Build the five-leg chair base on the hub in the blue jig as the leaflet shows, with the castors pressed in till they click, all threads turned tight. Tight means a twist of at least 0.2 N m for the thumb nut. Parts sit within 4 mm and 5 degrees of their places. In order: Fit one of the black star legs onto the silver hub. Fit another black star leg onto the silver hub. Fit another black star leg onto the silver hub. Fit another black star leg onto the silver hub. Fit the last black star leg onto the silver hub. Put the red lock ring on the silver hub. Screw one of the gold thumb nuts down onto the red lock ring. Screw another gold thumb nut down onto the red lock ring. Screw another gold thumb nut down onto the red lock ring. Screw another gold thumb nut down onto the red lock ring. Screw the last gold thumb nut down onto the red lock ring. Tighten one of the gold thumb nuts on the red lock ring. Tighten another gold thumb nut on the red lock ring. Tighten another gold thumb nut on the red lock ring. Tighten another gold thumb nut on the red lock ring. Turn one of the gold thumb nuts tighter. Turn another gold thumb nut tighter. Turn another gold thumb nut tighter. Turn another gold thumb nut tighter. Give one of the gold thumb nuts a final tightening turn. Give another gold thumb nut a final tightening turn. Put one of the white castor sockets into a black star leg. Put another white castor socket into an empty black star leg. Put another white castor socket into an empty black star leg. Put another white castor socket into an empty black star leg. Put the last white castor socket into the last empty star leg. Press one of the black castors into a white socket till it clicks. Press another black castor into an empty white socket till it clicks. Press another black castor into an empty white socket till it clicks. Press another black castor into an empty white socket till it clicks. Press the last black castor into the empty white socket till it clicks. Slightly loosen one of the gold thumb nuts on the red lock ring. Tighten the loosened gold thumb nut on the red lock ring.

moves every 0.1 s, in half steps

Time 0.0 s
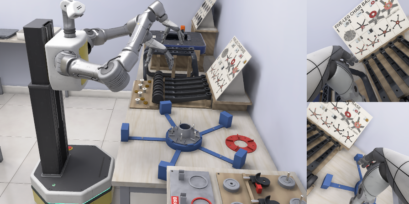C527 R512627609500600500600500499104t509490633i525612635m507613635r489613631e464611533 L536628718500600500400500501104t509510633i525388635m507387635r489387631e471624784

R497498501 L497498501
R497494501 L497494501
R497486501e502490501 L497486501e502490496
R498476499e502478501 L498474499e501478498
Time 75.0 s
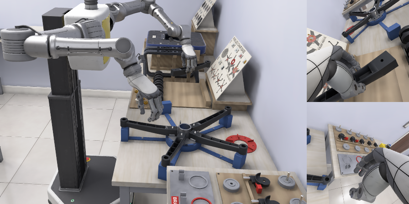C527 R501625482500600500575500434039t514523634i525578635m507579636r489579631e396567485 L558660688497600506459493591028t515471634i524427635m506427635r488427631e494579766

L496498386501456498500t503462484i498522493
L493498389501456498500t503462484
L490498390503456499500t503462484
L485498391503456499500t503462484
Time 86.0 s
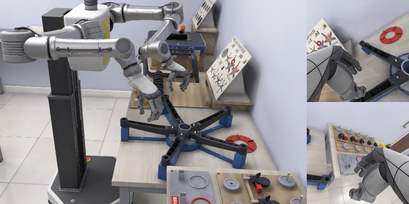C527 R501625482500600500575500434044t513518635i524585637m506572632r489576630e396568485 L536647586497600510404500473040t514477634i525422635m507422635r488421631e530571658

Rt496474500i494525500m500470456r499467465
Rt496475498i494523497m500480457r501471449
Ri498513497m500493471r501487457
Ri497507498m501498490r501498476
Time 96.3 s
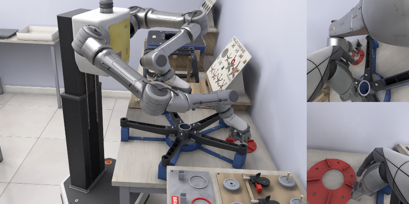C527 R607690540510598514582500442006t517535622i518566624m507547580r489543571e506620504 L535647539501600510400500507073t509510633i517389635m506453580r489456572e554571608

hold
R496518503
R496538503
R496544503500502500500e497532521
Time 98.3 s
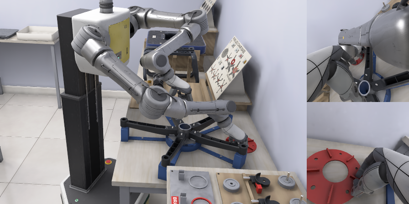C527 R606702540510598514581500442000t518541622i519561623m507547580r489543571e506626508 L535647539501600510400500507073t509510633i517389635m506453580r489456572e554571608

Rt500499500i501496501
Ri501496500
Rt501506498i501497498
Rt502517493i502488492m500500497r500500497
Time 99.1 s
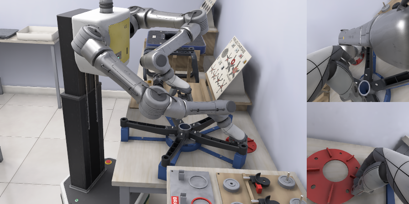C527 R606702540510598514581500441000t518543622i520558623m507547575r489544567e505626508 L535647539501600510400500507073t509510633i517389635m506453580r489456572e554571608

Rt503525487m500500497r500500497
Rt503525487m500500497r500501497
R498500504t503525487m500500497r500501497
R489500512t503525487m500500497r500501497
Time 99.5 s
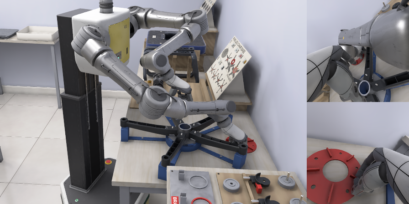C527 R606702540510598514581500441000t519543622i519558623m507547572r489544563e505626508 L535647539501600510400500507073t509510633i517389635m506453580r489456572e554571608

R480498523t503525487m500500497r500501497
R475498529t503525487m500501497
R477500526t503525486r500501499
R484500516t503525486r500501499
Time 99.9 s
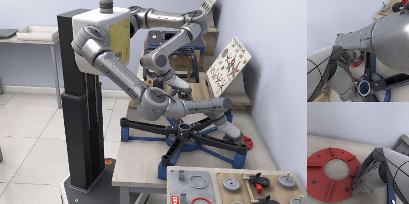C527 R602702544510598514581500441000t519544622i519558623m507548568r489546561e504627506 L535647539501600510400500507073t509510633i517389635m506453580r489456572e554571608

Rt503525486m500501499
Rt503525486i505477484
Rt503525486
Rt503525486
Rt503525486
Rt503525486 L499498506t501496501i500502501
Rt503525486 L500498525500504500500t501493501i500505501
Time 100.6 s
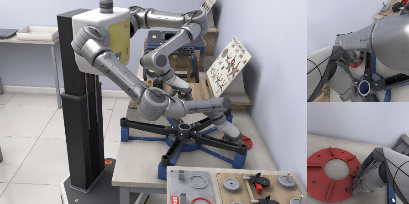C527 R601702544510598514581500441000t519544622i520558623m507549568r489546560e504627506 L535647539501600510400500507072t509509633i517390635m506453580r489456572e554571608

Rt503525486 L503498549497508501500t502490501i500509501
Rt503525486 L508498577496512500500t502490500i500510500
Rt503525486 L510498597496516500500t502490500i500510500
Rt503525486 L519500606496522503500t502491497i500509496e552488604
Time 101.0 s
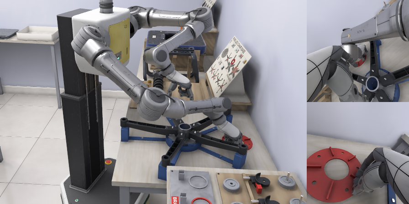C527 R601702544510598514581500441000t519544622i520558623m507549568r489546560e504627506 L537647553502600507401501516053t511497634i517402636m506453580r489456571e562570621

Rt503525486 L533502602496526503500t502490494i499510493e551490619
Rt503525486 L558502585495534502500t503490491i500510490e546494640
Rt503525486 L582504563494540503500t502490490i500510491e539500656
Rt503525486 L599504543493542505500t502490494i501510495e527502659
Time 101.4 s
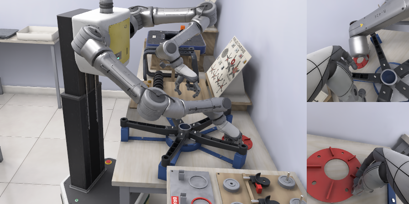C527 R601702545510598514581500441000t519544622i520558623m507549568r489546560e504627506 L549648571501600502408500540033t514483625i517416626m507453580r489456571e571568650

Rt503525486 L607504529493542505500t502491497i501510498e511504641
Rt503525486 L610504524490542506500t501493499i501510499e500504628
Rt503525486 L609504521490542506500i501510500
Rt503525486 L608508516492542507500t500497500i500505500
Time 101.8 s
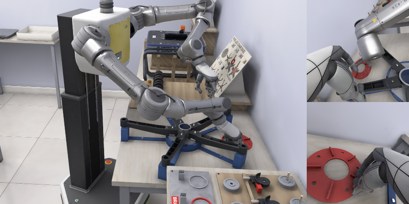C527 R601702545510599514581500441000t519544622i520558623m507549567r489546560e504627506 L571650576497600498425499567018t516475622i518428624m507453580r489456571e572568677

Rt503525486 L606514510492540507500t501496500i501505500
R492500507t503525486 L600518500492538507500t501494500e497488510
R486498513t503525486 L591522493493534505500e500476475
R486498513t503525486 L568516489494526503500t501496500i500502500e502476460
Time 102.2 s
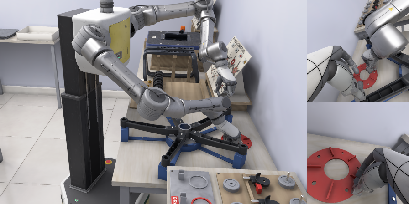C527 R600702546510599514581500441000t519544622i520558623m507549567r489546560e504627506 L592654577490599495448499585010t516469622i519432624m507453580r489456571e571564680

R489500508t503525486 L544508490496516503500t499500500i500501500
R490498506t503525487 L532506492497512501500t500495499i500506498m500500499r500500499
R490498506t503525486 L531508494497510501500t500499500i500501500m500500501r499500500
R493500505t503525486 L531510494499510502500t500498500i500502500m500500501r499500500e492460423
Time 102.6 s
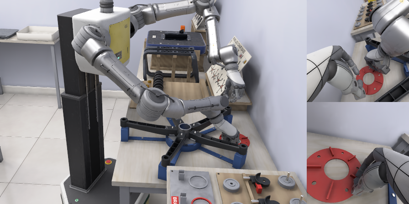C527 R599702547510599514581500441000t519544622i520558623m507549567r489546560e503628506 L601657576487599494457500590005t517466622i519436623m507453580r489456571e571558671

R495500504t503525486 L538510489498512499500t500499501i500498501m500500501r500500501e501502448
Rt503525487 L542514486498516499500r501500500e517576498
Rt503525486 L543522489501518503500e522622519
Rt503525486 L545530493500518504500
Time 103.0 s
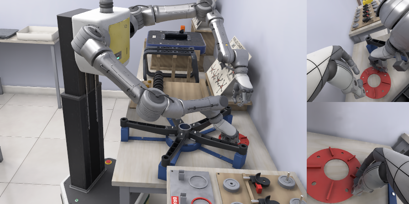C527 R598702548510599514581500441000t519544622i520558623m507549567r489546560e503628506 L610660573486599495468500595005t517465623i519434624m507453581r489456571e573569668

Rt503525486 L544542486498516504500
R497498501t503525486 L535552478499512502500
Rt503525486 L521556478
Rt503525486 L513554477
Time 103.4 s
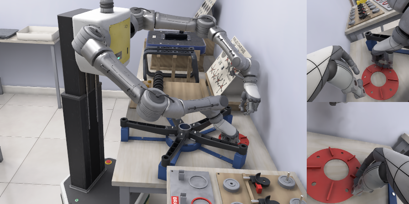C527 R598702548510599514581500441000t519544622i520558623m507549567r489546560e503628506 L618671569482598496476500597005t517465623i519434624m507453581r490456571e574589662

Rt503525486 L510554478
Rt503525486 L509556480
Rt503525486 L509556480e483556440
Rt503525486 L508548482e481550439
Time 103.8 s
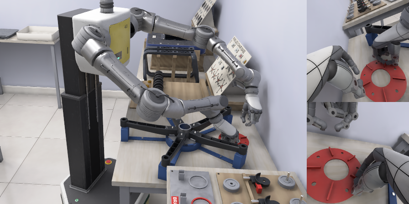C527 R598702548510599514581500441000t519544622i520558623m507549567r489546560e503628506 L621684565482598496476500597005t517465623i519434624m507453581r490456571e571600652

Rt503525486 L506536485e480540445
Rt503525486 L503522490
Rt503525486
Rt503525486
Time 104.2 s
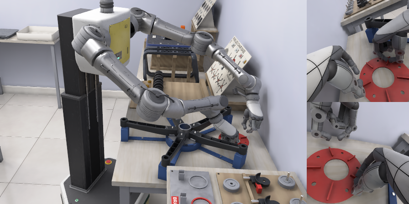C527 R598702548510598514581500441000t519544622i520558623m507549567r489546560e503628506 L622690562483598496476500597005t517465623i519434624m507453581r490456571e569605645

Rt503525486
Rt503525486
Rt503525486
Rt503525486
Rt503525486 L493496501
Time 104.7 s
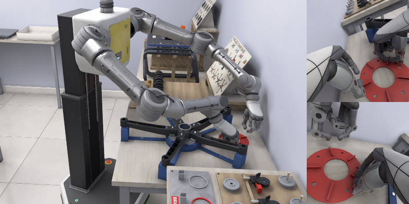C527 R598702548510599514581500441000t519544622i520558623m507549567r489546560e503628506 L622690562483598496476500597005t517465623i519434624m507453581r490456571e569605645

Rt503525486 L491496500
Rt503525486
Rt503525486
Rt503525486
Rt503525486 L496498503
Rt503525486 L497514505
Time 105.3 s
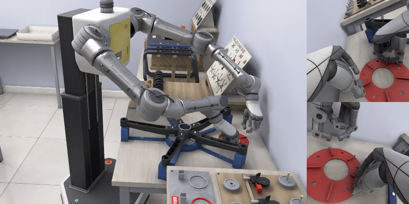C527 R598702548510599514581500441000t519544622i520558623m507549567r489546560e503628506 L622690562483598496476500597005t517465623i519434624m507453581r490456571e569605645

Rt503525486 L496534507500498500500
Rt503525486 L496542507
Rt503525486 L497538505
Rt503525486 L496532503
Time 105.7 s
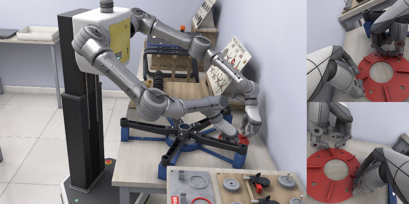C527 R598702548510599514581500441000t519544622i520558623m507549567r489546560e503628506 L622698563483598496475500597005t517465623i519434624m507453581r490456571e566612641

Rt503525486 L495524502
Rt503525486 L494512503
Rt503525486
Rt503525486 Lt500501500
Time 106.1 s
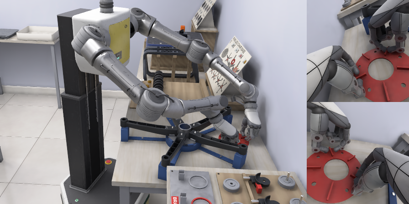C527 R598702548510598514581500441000t519544622i520558623m507549567r489546560e503628506 L622702563483598495475500597004t517464622i519434623m507453581r490456571e563615637

Rt503525486
Rt503525486 Lt500499500i499500500
Rt503525486 Lt501496501i500504501
Rt503525486
Rt503525486 Lt500496501
Rt503525486 Lt501495500i500504500
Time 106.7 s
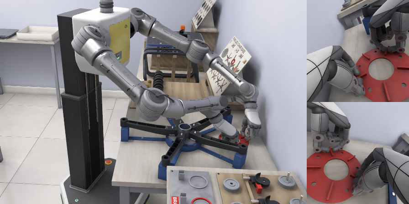C527 R598702548510599514581500441000t519544622i520558623m507549567r489546560e503628506 L623702563483598495475500597000t518461622i519438624m507453580r490456571e563615637

Rt503525486 Lt501495500i500505500
Rt503525486 Lt500499500
Rt503525486 L492500502t500501500i501504500
Rt503525486 Lt501491496i502507496m500500499r500500499
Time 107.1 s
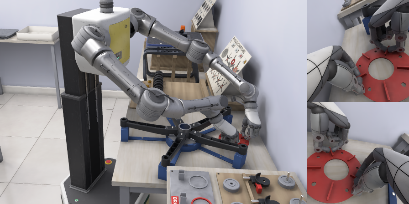C527 R598702548510599514581500441000t519544622i520558623m507549567r489546560e503628506 L623702563483598495475500597000t518459622i519442623m507453580r490456571e563615637

Rt503525486 Lt502480491i503515490m500500497r500500497
Rt503525486 Lt504472486i505523484m500500496
Rt503525486 Lt503473487i504522485r500500497
Rt503525486 Lt503474487m500500497r500500497
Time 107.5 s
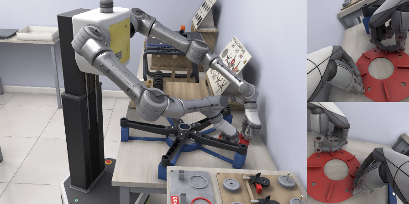C527 R598702548510599514581500441000t519544622i520558623m507549567r489546560e503628506 L623702563483598496475500597000t518457622i520443623m507453577r490456568e563615637

Rt503525486 Lt503474487m500500497r500500497
Rt503525486 Lt503474486m500500497r500500497
Rt503525486 L492496502t503474486m500500497r500500497
R499486502t503525486 L495484502t503474486m500500497r500499497
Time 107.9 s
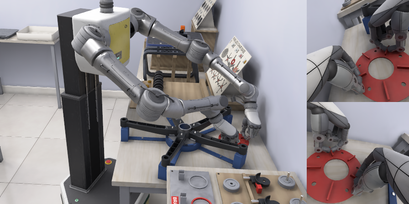C527 R598702548510599514581500441000t519544622i520558623m507549567r489546560e503628506 L623702563483598496475500597000t518457622i520443623m507453574r490456565e563615637

R498470504t504525486 L495468502t503474486m500500497r500499497
R498450504t504525486 L496446503t503474486m500500497
R498438504t504525486e506478489 L494434503t503478489i504519488m500500497r499499498e521456528
R499430502t504525486e506474489 L494428503t503479490i504518489m500499498e520450522
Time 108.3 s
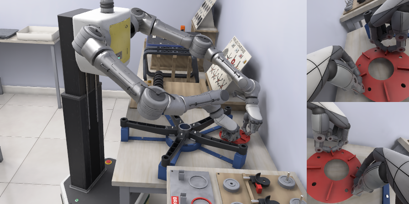C527 R598693548510599514581500441000t519544622i520558623m507549567r489546560e503624503 L623693563483598496475500597000t518457622i520443623m507453569r489455561e568608645

R497428501t504525486e509470489 L495424502t502481491i503516490m500499498r500499499e515452518
R497426501t504525486e509468489 L496424500t503479490i504518488m500498499r500498499e513456514
R496428500t504525486 L493428501t503476488i505520486e511458509
R481436501500502500500t504525486 L479434500500504500500t503474486i505522484r500499500
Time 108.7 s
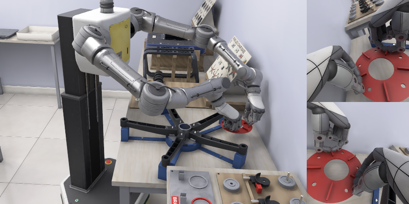C527 R598679548510598514581500441000t519544622i520558623m507549567r489546560e504617500 L622678563483598496475500597000t518457622i520443623m507451568r489453560e572596651

R463444500500504500500t504525486 L462442498500506500500t503474486
R442464502499506502500t504525486 L444464494500506500500t503474486
R429482500499508502500t504525486 L431482492500508500500t503474486
R422494500500508500500t504525486 L425494491501510503500t503474486e502480505
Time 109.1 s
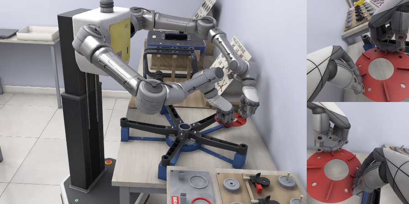C527 R587671548511599513578499438000t519544622i520558623m507549567r489546560e500614494 L612671562484599496480500598000t518457622i520443623m507451568r489453560e573587657

R422498500500510500500t504525486 L425496491501510503500t503474486
R422498500501510503500t504525486 L425498491500510500500t503474486
R422498500501510503500t504525486e471514482 L425496491500510500500t503474486
R423498503499508502500t504525486 L424496493501510503500t503474486
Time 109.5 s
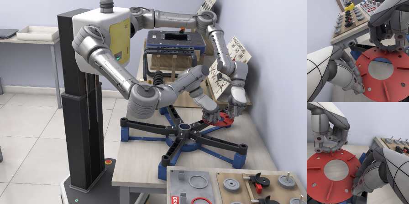C527 R571671548512598512573500432000t519544622i520558623m507549567r489546560e494616488 L597671560483599498487500599000t518457622i520443623m507451568r489453560e574580658

R421500502499508502500t504525486 L425496491501510503500t503474486
R424498501500510500500t504525486 L425498491500510500500t503474486e497476485
R424500501500510500500t504525486 L423498490500510500500t503474486e496470475
R422498500499510502500t504525486e485492485 L422498492500510500500t503474486e494472474
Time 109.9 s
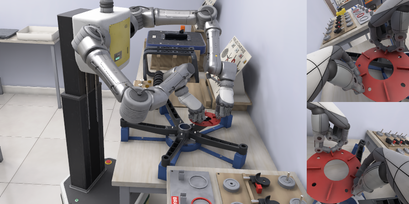C527 R554671547514598511568499427000t519543622i520558623m507549567r489546560e487618484 L581671557483598499495500600000t518457622i520443623m507451568r489453560e573573655

R423498503501510503500t504525486e499470486 L422498492502510501500t503474486e494472469
R426500502499510502500t504525486e505458487 L426498493500510500500t503474486e490474469
R427502503499508502500t504525486e509458491 L429502493499510502500t503474486e498500483
R441514504499506502500t504525486e509470496 L438516496499508502500t503474486e501530498
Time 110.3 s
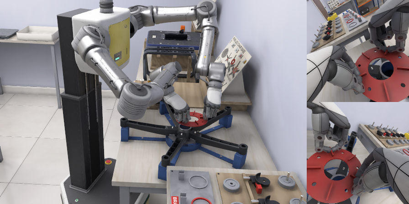C527 R538671547514598511563499422000t519544622i520558623m507549567r489546560e487611481 L566671555482598500502500600000t518457622i520443623m507451568r489453560e571567650

R460528503499506502500t504525486e511484501 L457528499500504500500t503474486
R478530502t504525486e505498503 L474530502t503474486
R490524501t504525486e501506503 L487526502t503474486
R496514503t504525486 L492514502t503474486
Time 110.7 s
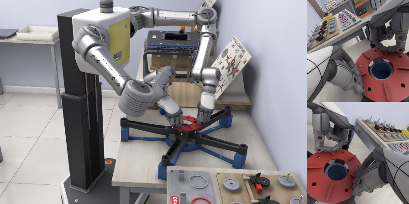C527 R533677547514599510561499421000t519544622i520558623m507549567r489546560e488610482 L561677555482598501504500600000t518457622i520443623m507451568r489453560e573577651

Rt504525486 L495502502t503474486
Rt504525486 Lt503474486
Rt504525486 Lt503474486
R499498502502500501500t504525486 Lt503474486
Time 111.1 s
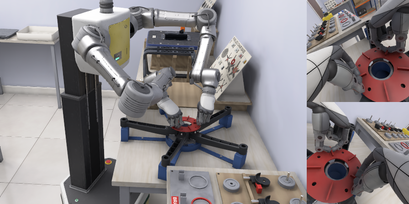C527 R533678547514599510561499421000t519544622i520558623m507549567r489546560e489610482 L561678555482598501504500600000t518457622i520443623m507451568r489453560e573577652

R498504499505498503500t504525486 L496504500505500503500t503474486
R499510497509498505500t504525486 L495512497509498505500t503474486e490478456
R498510495509498505500t504525486i505478485 L496512495510498503500t503474486e494502469
R499510497t504525486 L496512500t503474486e499518486
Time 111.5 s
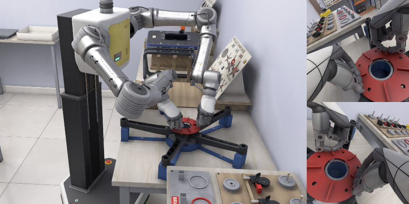C527 R533680547511598514561504421000t519543622i520558623m507549567r489546560e486610480 L560680554480598504503497600000t518457622i520443623m507451568r489453560e572575646

R500508500t504525486 L496510503t503474486
R498510504t504525486 L495510504t503474486
R498510504t504525486 L495510504t503474486
R499508502t504525486 L496508503t503474486
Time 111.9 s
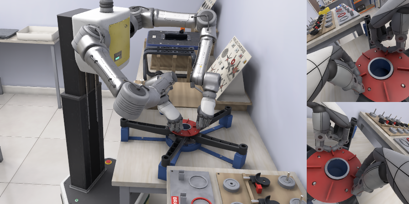C527 R533683547511598515562506422000t519543622i519558623m507549567r489546560e485611480 L561683554480598506503495600000t518457622i520443623m507451568r489453560e572578646

R499504502t504525486 L496506503t503474486
Rt504525486 L496500503502500501500t503474486
Rt504525486 Lt503474486
Rt504525486 Lt503474486
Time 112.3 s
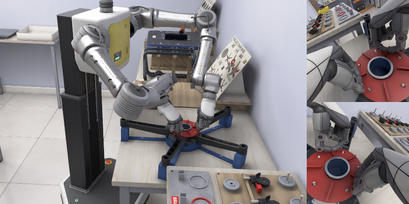C527 R533684547511598515562506422000t519543622i519558623m507549567r489546560e485612480 L561684554479598506504494600000t518457622i520443623m507451568r489453560e572578645

R499500502t503521489i504482488 L495500504499500497500t502479489i504519488
R499498502t501508497i501492496 Lt501492497i502508496
Rt500499500i500500501 L496498503t500501500i500500501
R499496502i500501500 L496496503i500499500
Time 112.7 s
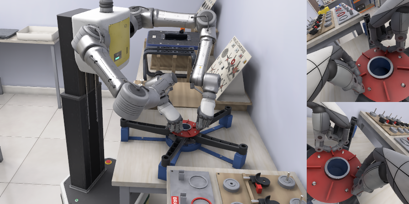C527 R533684546511598515562506421000t518543622i519558623m507549567r489546560e485612480 L561684554480598506504495600000t518458622i520442623m507451568r489453560e572578645

R499494502t500499500i500501500 L496494503t500501500
R498480504i500501499 L496476503i499499499
R498460504t500498499i500502499 L496454503t500502499i499498499
R496436503t499495500i499505500m500499503r500499503 L495428504t499505500i499495500m500501503r500501503
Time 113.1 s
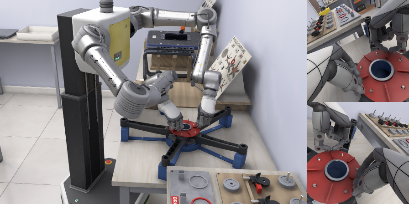C527 R533679547511598516562506422000t518541622i519560623m507549567r489546560e485609479 L561679554480598506503495600000t518459622i519441623m507451568r489453560e572574646

R499420502m500499506r500499506 L494412503i499495501m500502507r500501505
R499412502i499503501m500499506r500499506 L495400502i499496501m500501505r500501506
R499412502m500499504r500499506 L495400504m500503505r500501506e495448522
R500420504494500506500m500500502r500499505 L500400512i500499500m500502504r500501505e494450531
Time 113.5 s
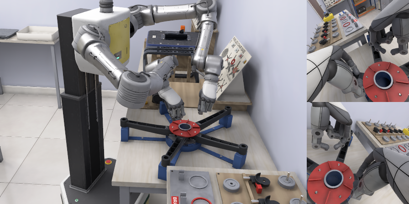C527 R533662546511598516562505422003t517537622i518565623m507547574r489545567e487598478 L560659554480598506503495600004t517464622i518435624m507453574r489454567e571561651

R502434505484500512500m500500502r500499504e548428524 L505404521m500501504r500502504e495458543
R502458508480500516500m500500502r500499503e561422538 L517422548r500502503e499472564
R504480509478500515500m500500502e556438540 L528444577501502498500m500499502e501486585
R503492506485500510500m500500502e535468528 L537464595499504497500m500499502e500498596
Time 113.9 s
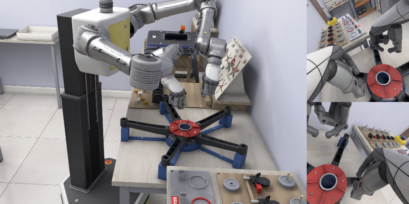C527 R533652547502600503561501421003t517536622i518565624m507547576r489543571e498584484 L564642564481598506504495600003t517464622i519434624m507454578r489457571e570553665

Rm500500502 L538480601499504497500
Rm500500502 L539488604501504498500m500499502
R496500500m500500502 L539490604502502496500e488514596
Rm500500502 L539490604500502496500e482510591
